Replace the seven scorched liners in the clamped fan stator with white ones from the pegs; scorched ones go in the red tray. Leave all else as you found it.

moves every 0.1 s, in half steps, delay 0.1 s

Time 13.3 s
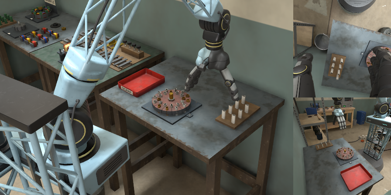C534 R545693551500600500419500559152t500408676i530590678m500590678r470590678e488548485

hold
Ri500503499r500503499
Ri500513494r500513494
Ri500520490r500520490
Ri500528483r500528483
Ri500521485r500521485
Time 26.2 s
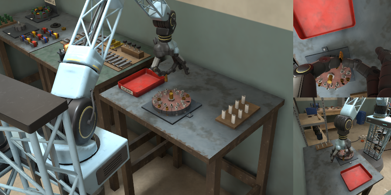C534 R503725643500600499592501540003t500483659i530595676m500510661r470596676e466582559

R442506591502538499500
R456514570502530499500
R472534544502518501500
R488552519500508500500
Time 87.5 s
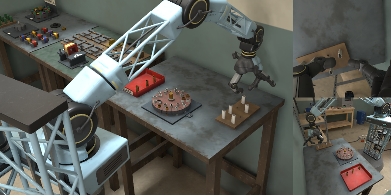C534 R591732604501600500593499538027t500473657i530624657m500524660r470624657e519604534

R498520499t500505501m500495500
R498526499499500502500t500505500m500495500
R500524500t500504500m500495500
R500520500t500503500m500495500
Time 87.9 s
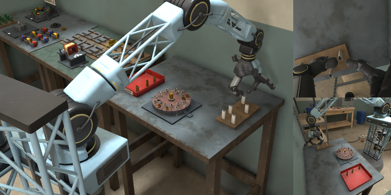C534 R591736604500600500593500538018t500477658i530624657m500519660r470624657e520606534

R500514500t500503500m500495500
Rt500504500m500495500
R500500500t500504500m500495500
Rt500505500m500495500
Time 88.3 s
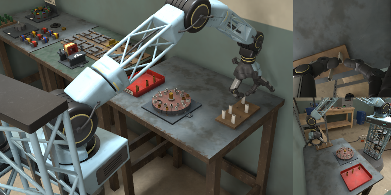C534 R591739604500600500593500538009t500481659i530624657m500513660r470624657e520608535

Rt500505499m500495499
Rt500505499m500495500
Rt500501498m500496498r500499501
R500494500t500503497i500495504m500493496r500494505
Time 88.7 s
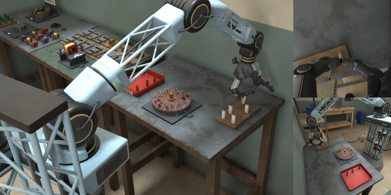C534 R591738604500600500593500538003t500484659i530624657m500511661r470624657e520608535

R500488500i500493506m500492494r500493506
R500472500t500506497i500492506m500490495r500492506
R498458499i500492506m500490494r500492506
R488444499498508499500t500507496i500492506m500489494r500492506
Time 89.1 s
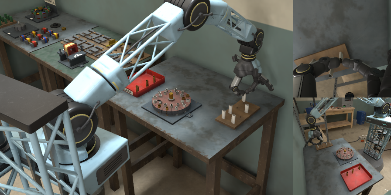C534 R591734604500600500593500538003t500483659i530617663m500510661r470617663e520606535

R473434500498518499500t500508496i500492505r500492505
R443436504496536499500t500508495i500492505m500488493r500492505
R417446505494556498500t500509495i500492505m500487492r500492505
R396468505492568500500i500492504m500486492r500492504
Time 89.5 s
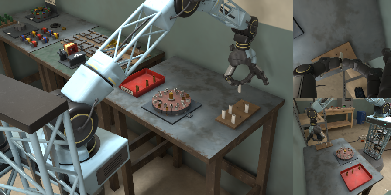C534 R582721604501600498598500519003t500483659i530607670m500510661r470607670e513595535

R388486506491576502500t500510494i500492504r500492504
R384498505493580502500i500493503m500485491r500493503
R382500505493580502500
R378500503493582504500i500496502r500497502e428468525
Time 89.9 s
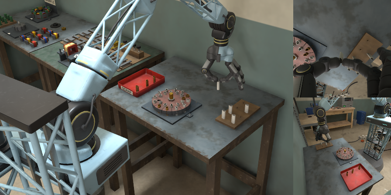C534 R558718605498600494593499462003t500483659i530598674m500510661r470598674e495583541

R377500505492584506500e431472521
R375502505492584506500e432472519
R374500504494584507500e431470515
R374502504495584509500
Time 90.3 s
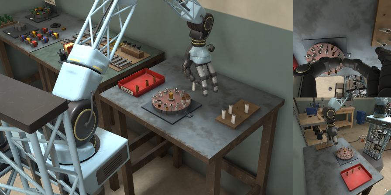C534 R532718606491599493552499415003t500483659i530595676m500510661r470596676e480575546

R376500503497584510500
R382506503498582508500
R391512503498574508500
R416526502500558506500
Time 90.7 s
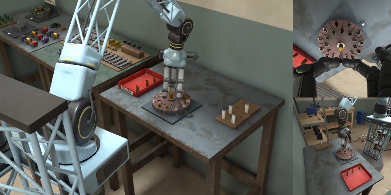C534 R505719607483599500493499400003t500483659i530595676m500510661r470596676e465569547

R444540500501538504500
R471544500501520504500
R491538502
R501526498
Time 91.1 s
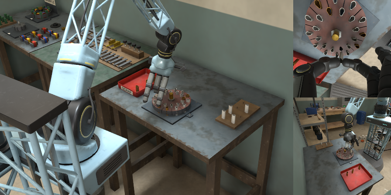C534 R495727608481598505468498405003t500483659i530595676m500510661r470596676e460568549

R501514498
R500508500
hold
R500500500
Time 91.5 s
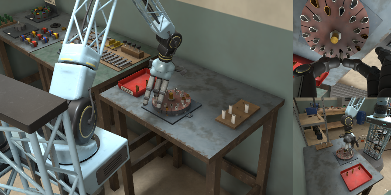C534 R495730608480598505468498405003t500483659i530595676m500510661r470596676e461571550

hold
hold
R502504501498498499500
R502506501499496498500
